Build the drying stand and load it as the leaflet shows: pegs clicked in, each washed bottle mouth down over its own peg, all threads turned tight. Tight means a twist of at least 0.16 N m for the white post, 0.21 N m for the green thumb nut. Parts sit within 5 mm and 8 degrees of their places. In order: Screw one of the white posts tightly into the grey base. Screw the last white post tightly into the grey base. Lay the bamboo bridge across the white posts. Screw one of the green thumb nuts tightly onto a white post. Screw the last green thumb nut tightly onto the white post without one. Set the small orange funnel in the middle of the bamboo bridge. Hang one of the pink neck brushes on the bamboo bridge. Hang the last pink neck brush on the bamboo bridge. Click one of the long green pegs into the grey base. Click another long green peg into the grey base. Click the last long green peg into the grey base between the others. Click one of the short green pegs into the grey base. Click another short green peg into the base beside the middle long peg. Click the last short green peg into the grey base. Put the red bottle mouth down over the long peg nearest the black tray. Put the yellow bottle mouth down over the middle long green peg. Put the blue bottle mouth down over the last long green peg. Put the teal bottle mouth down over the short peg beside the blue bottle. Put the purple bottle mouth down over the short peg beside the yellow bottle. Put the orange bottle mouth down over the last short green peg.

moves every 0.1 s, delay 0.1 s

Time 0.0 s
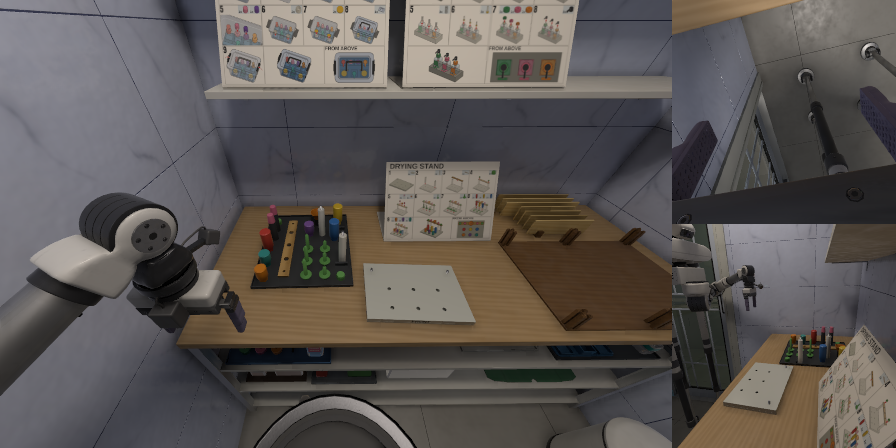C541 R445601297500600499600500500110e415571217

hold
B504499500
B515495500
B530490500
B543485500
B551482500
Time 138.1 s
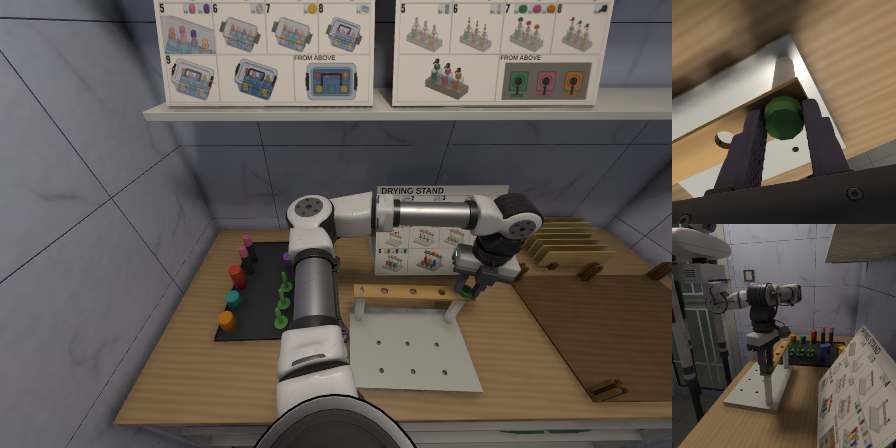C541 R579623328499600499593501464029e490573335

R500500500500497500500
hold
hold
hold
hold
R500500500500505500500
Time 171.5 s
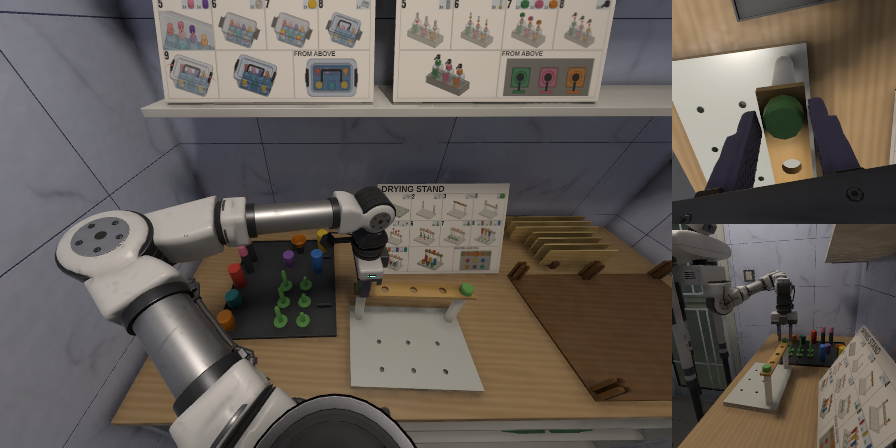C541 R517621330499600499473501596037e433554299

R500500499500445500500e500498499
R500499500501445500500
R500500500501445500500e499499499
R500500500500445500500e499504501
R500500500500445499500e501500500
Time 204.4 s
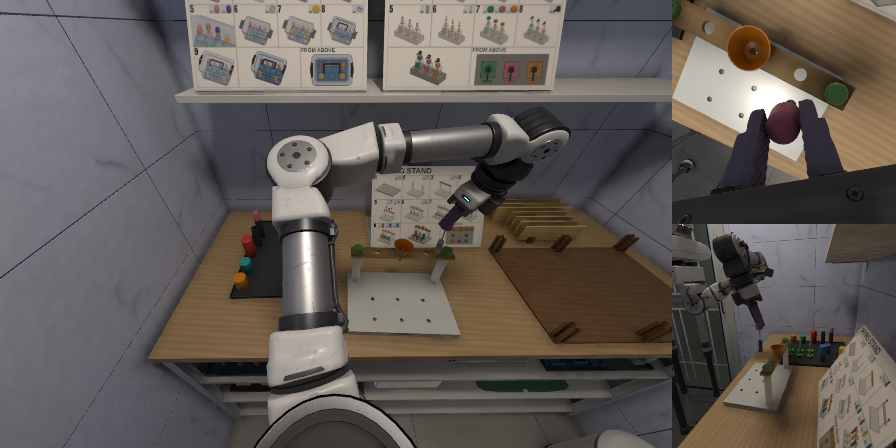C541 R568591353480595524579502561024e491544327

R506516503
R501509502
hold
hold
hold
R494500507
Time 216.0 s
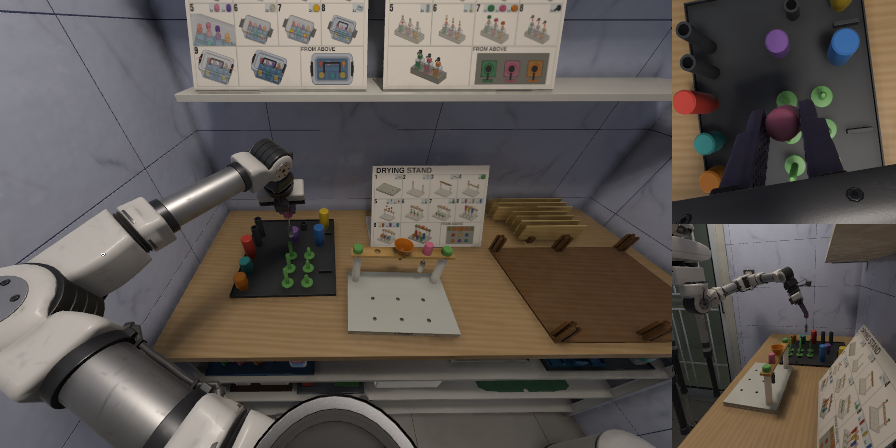C541 R470602378495589546600501509024e420557279

R540495464499503499500
R540495464499503500500
R540495463499503500500
R541494464499503499500
R542494466499503499500
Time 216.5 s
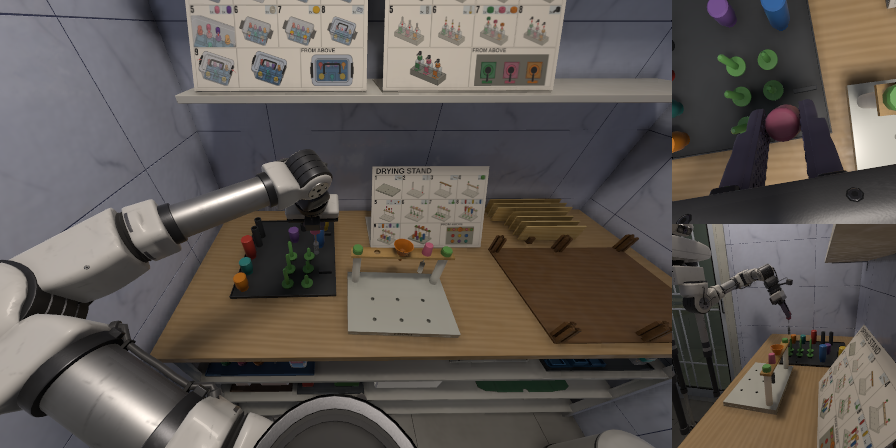C541 R492599358498589545600501504024e421553278

R544495468498503500500
R546495471e514494526
R548495476499503499500e519501535
R548495483499503499500e524497538
R544497493499503500500e527503542
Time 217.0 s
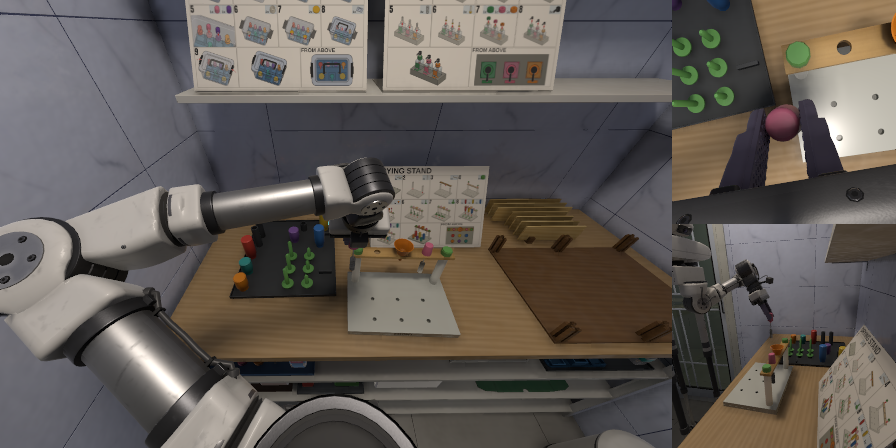C541 R516596344500590544600501499024e430548292

R538498502e527506539
R527499507e522502527
R517499507500501500500e514497514
R509500504
hold
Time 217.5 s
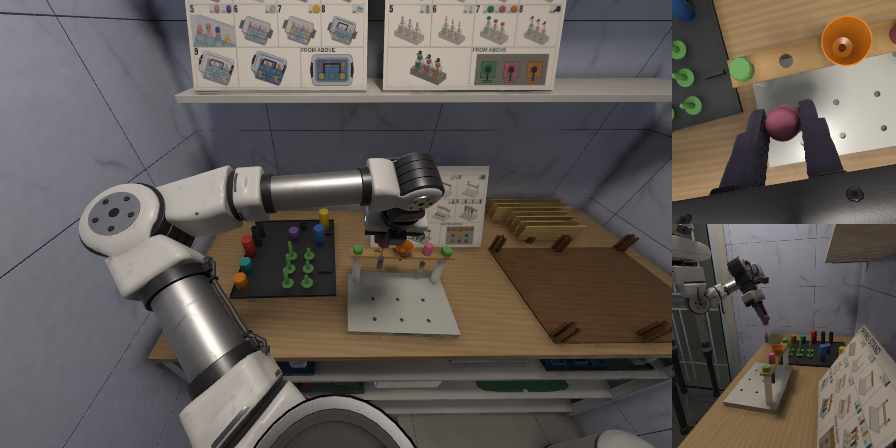C541 R530595346500590543600501497024e441549305

hold
hold
R500499510501500499500
R500499522
R501500529501500500500
R501500530502500500500
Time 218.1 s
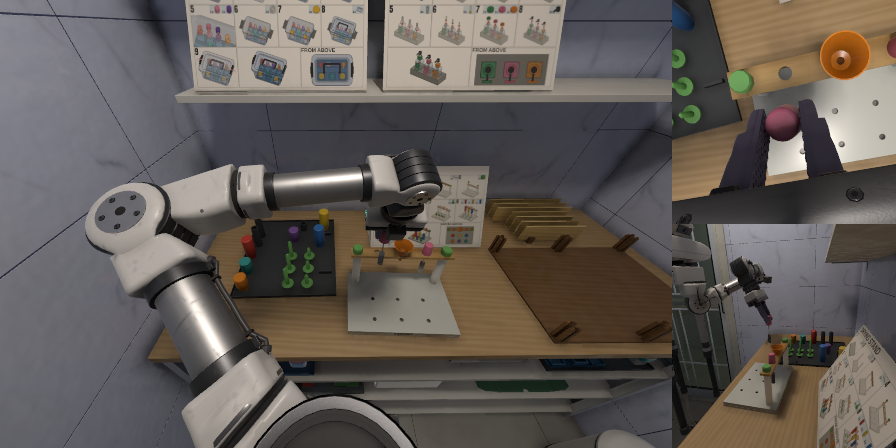C541 R530595352501590544600500497024e442550307

R501499525
R501499518
R500499510501500500500
R500500503
hold
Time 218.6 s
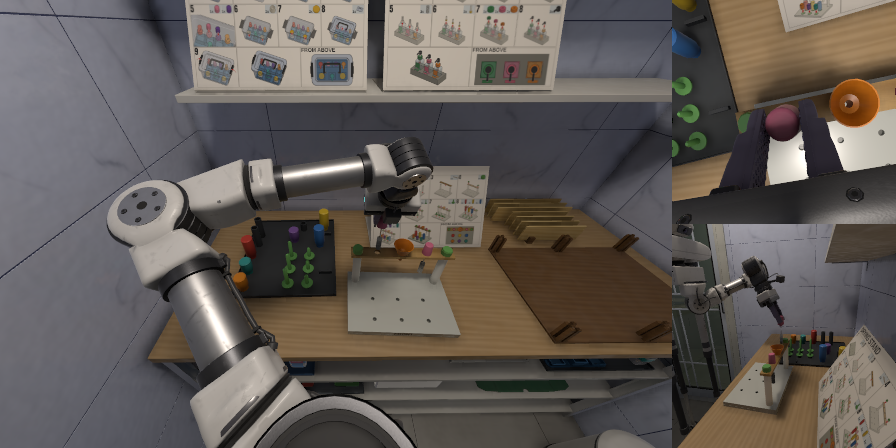C541 R530595362501589546600500497024e444550309

hold
hold
R500503500
R500505500
R500506500
R500505500
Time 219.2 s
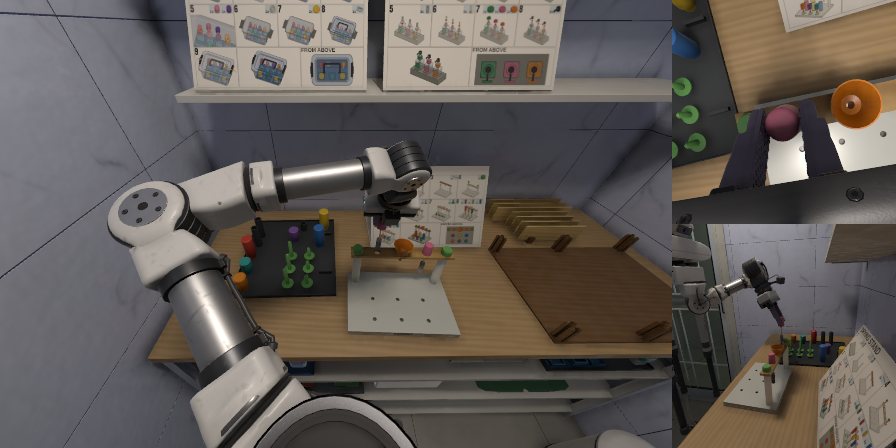C541 R530597362501589546600500497024e443551309

R500505500
R500505500
R500506500
R500506500
R500505500
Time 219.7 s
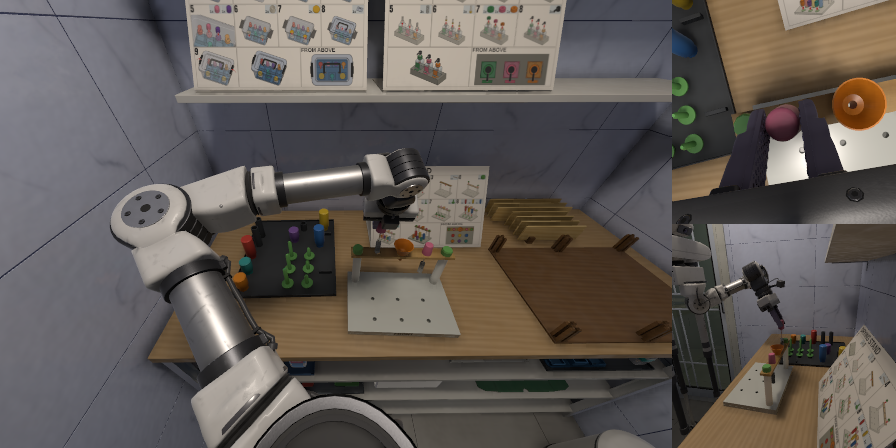C541 R530600362501589546600500496024e443552309

R500503500
hold
hold
R500509500
R500517500
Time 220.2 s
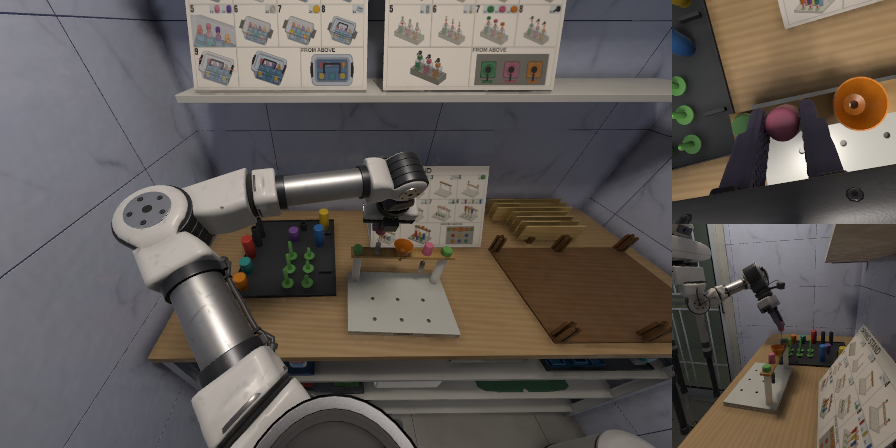C541 R530602362501589546600500497024e443553309

R500523500
R501525500
R500526499
R500525499
R500520500e500513504
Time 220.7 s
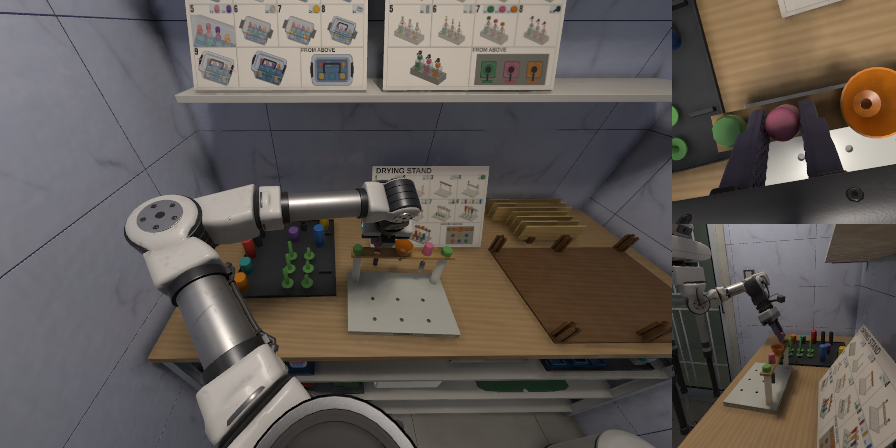C541 R530615362501589546600500497024e443559311

R500514500
R499508500
hold
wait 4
R500499501
hold
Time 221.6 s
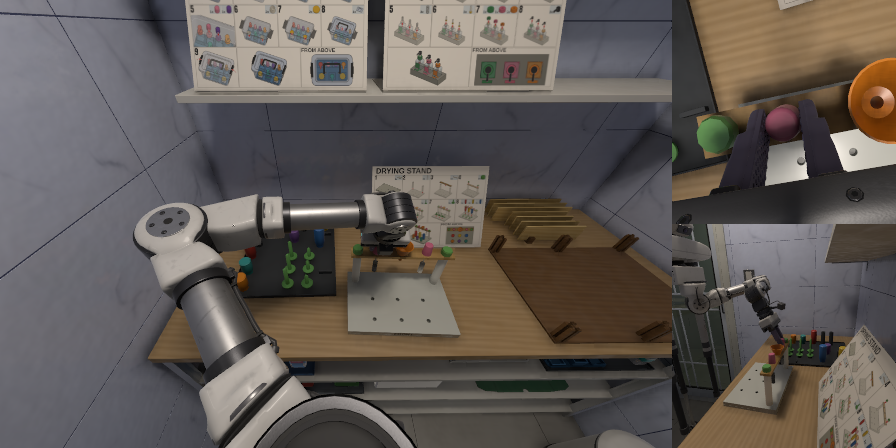C541 R530619362501589546600500497024e442562312

hold
hold
R500500500500500500516
hold
hold
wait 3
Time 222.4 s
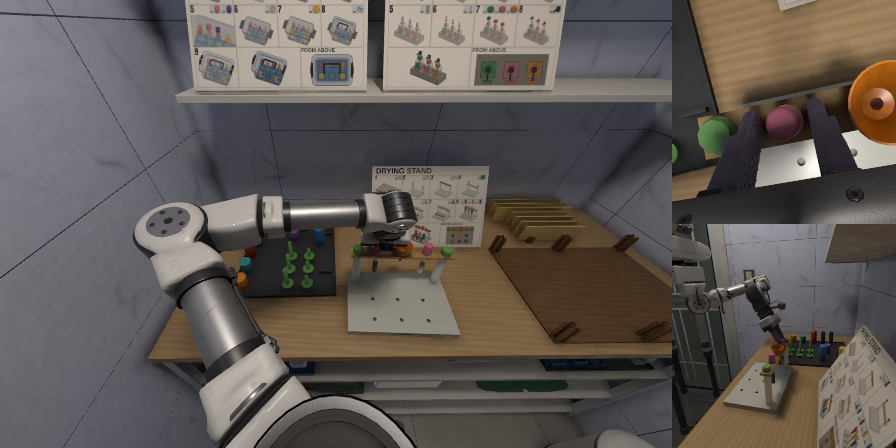C541 R530619362501589546600500497040e442562312

hold
hold
R500490500
R498479501500499500500
R491469503499497499500
R484466506497494498500
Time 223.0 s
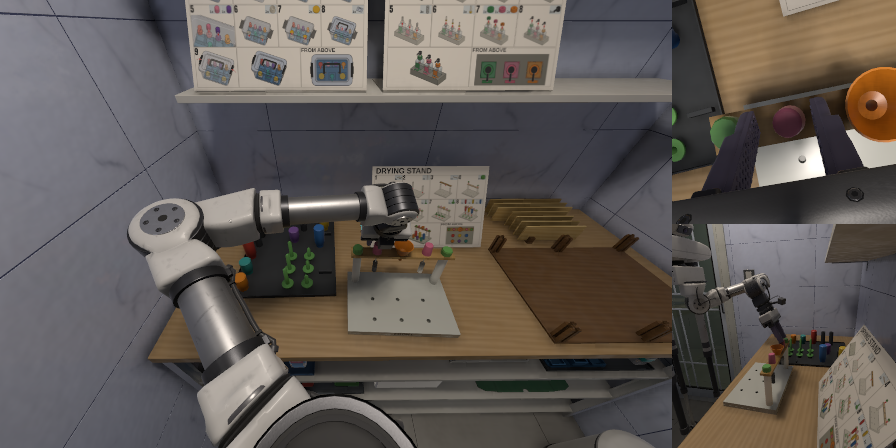C541 R528611363501589545600500499040e442558310

R476479509496491497500
R470497511495489497497
R467509513495489496500
R467514513495488497500
R467516512495488497500
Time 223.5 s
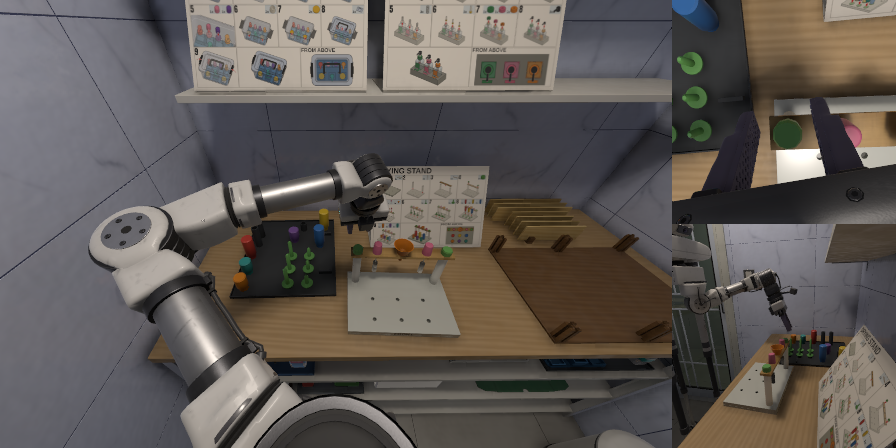C541 R511610370498593536598494521037e435559304

R467516512495488497500
R467516512495488498500e490514493
R467515512495488498497
R467515512496487498500
R467515512496487499500
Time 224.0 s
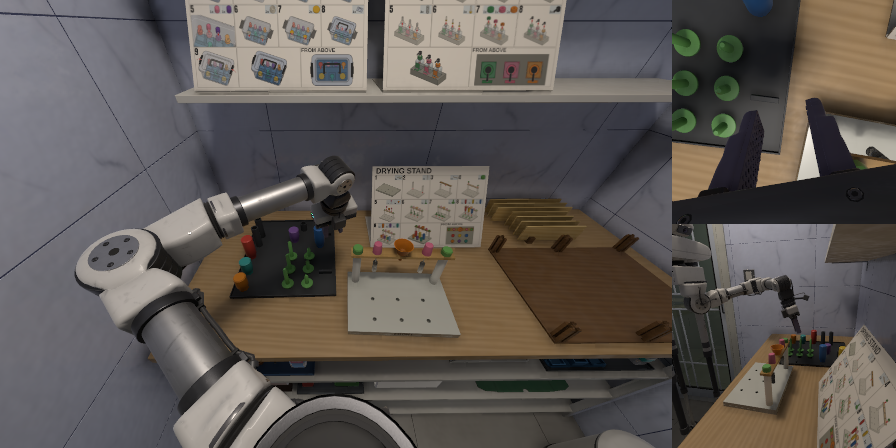C541 R495618376496596527591492541034e430566300

R467515512496488499500
R467516512495488499500
R467515512495488499500
R468515512496487500497
R468515512497487500500
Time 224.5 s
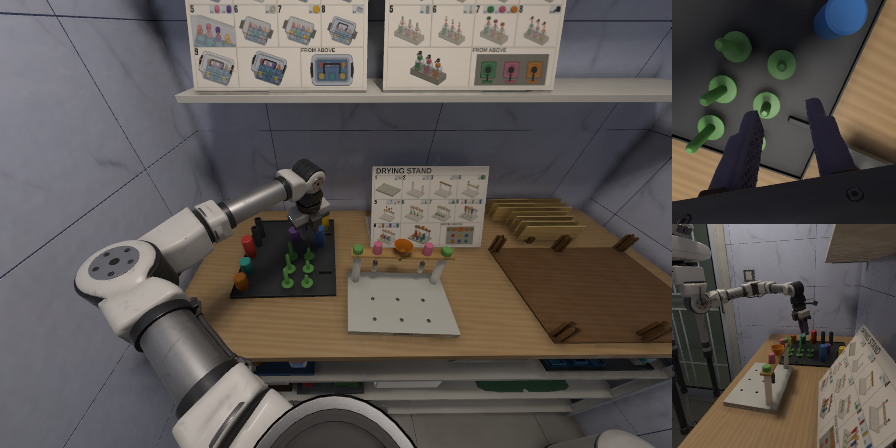C541 R477626382492598517578496562034e429569299

R469514512497488500500
R472513510497490500500
R477510508497491500500
R483507506498493500500
R489505504499496501500
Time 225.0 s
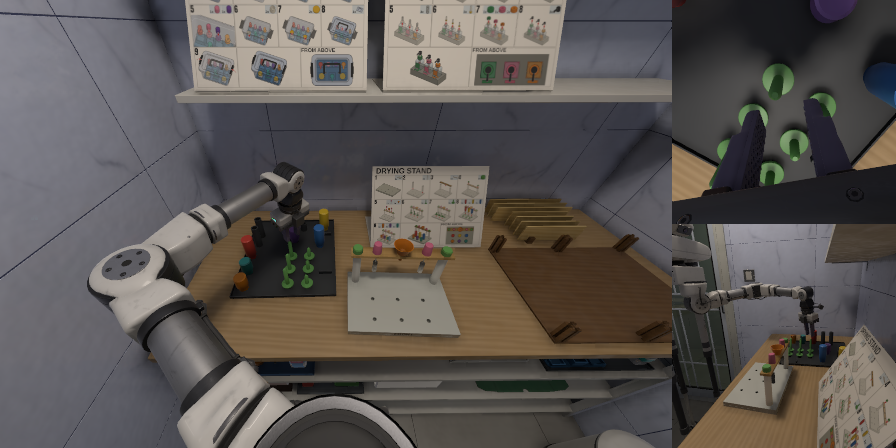C541 R463632387490599510565499576031e429572301

R495503502
R499501501500499500500
R500500500
hold
R500501500
R499509500
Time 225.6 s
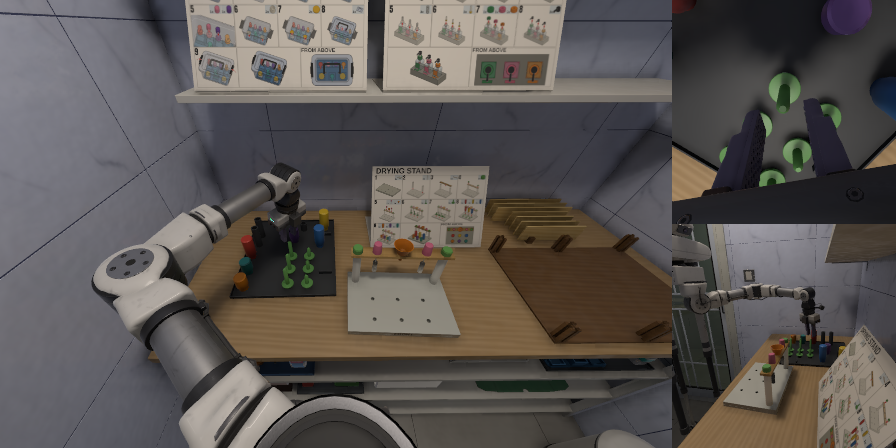C541 R462633388489599509564500577031e430573301

R499518500
R499526500
R499530500
R500530499
R500527500
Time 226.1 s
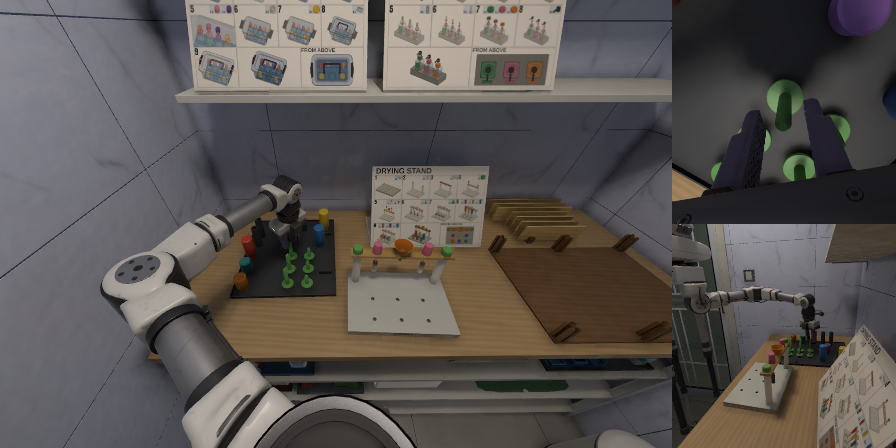C541 R462646388489599509564500577031e429579301

R500522500
R500515501
R500507500
hold
R500500500
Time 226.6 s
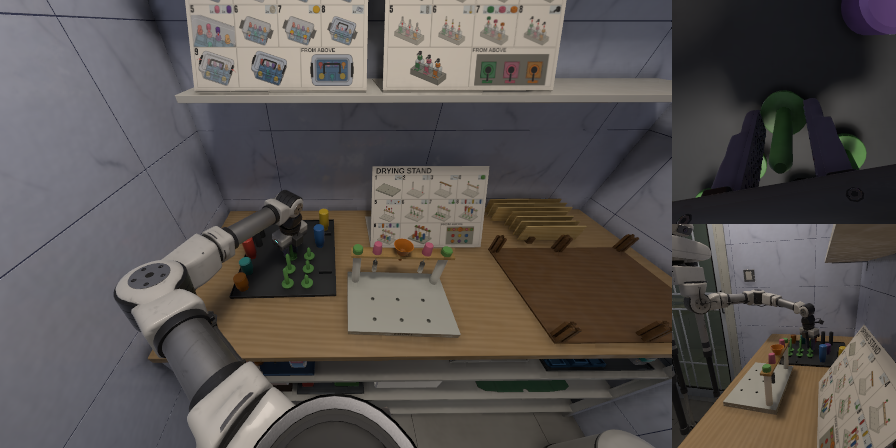C541 R462654388489599509564500577031e430583302

R500500500500500501469
hold
hold
R500500500
hold
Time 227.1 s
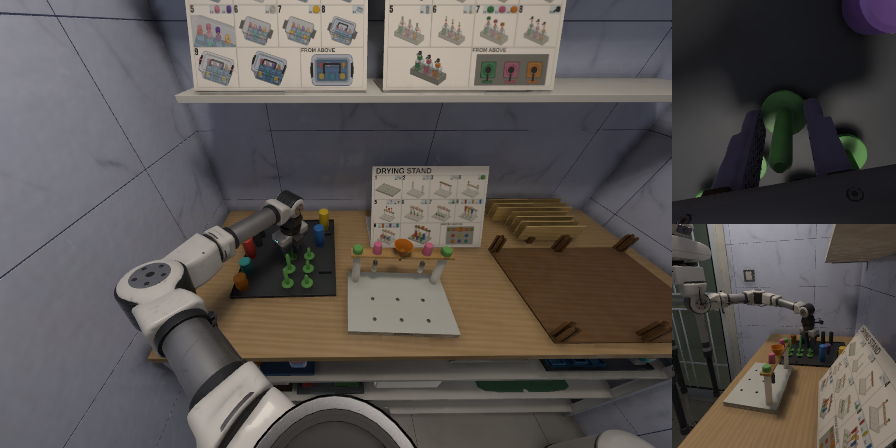C541 R462654388488599509564500577021e430582302

hold
hold
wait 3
R500489500e498498500
R501476499
R506464493500501500500
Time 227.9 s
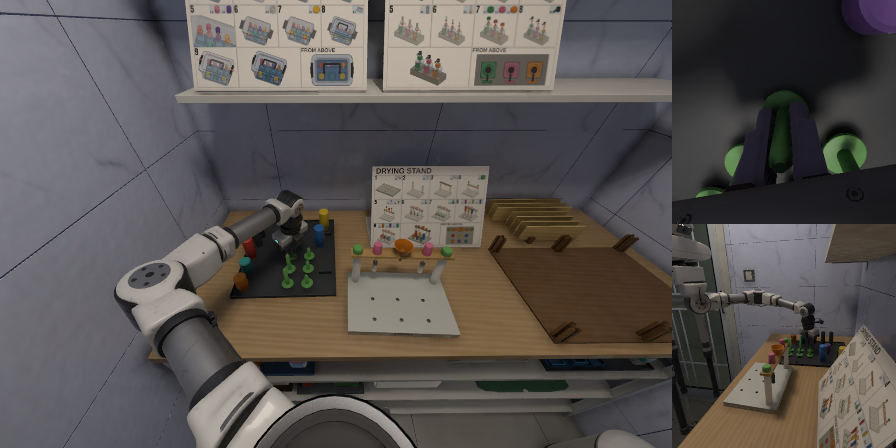C541 R462651388488599509564500577011e429581301

R514460485499503499500
R524471475499504500500
R533486465500505500500
R537496461500506500500
R538501460499506499500
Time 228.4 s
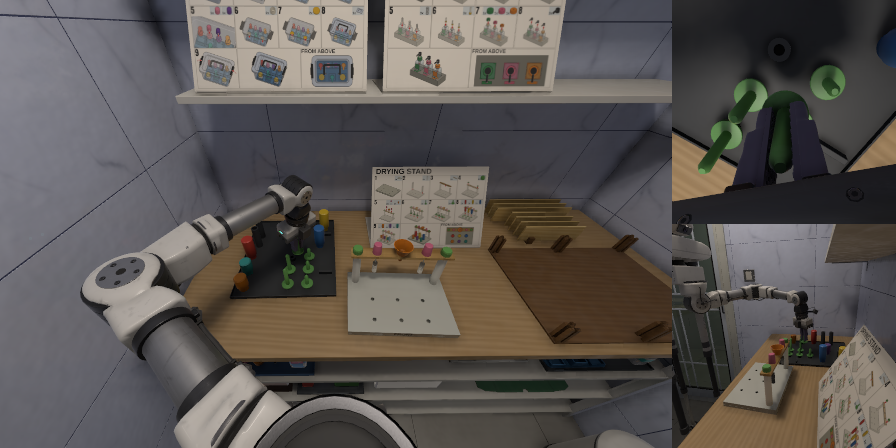C541 R473637375489599511569500572011e426573296

R539503460499506499500
R539503460499506500500
R541502461499507500500e502503504
R543502464499507499500
R546503468499507499500
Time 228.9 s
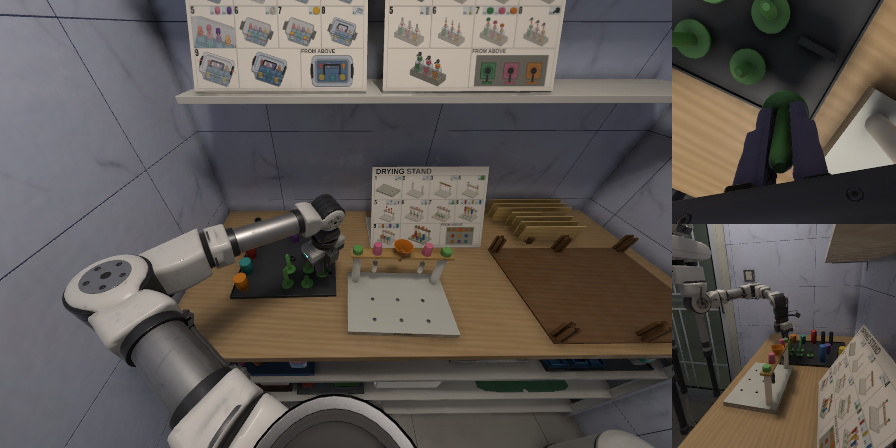C541 R495638354490599511578500563011e427573297

R548503471500507500500
R550502476500508500500
R551502481500508500500
R553503488500508500500
R555503494500508500500
